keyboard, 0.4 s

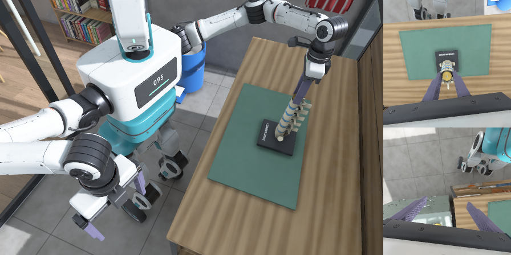R -160 610 209, 0 100 0, 60 0 80, 128. L 390 625 629, 0 100 0, 30 0 95, 36. Base. Camera 889, 2 79 61, 100 -2 0

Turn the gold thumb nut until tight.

L> q47
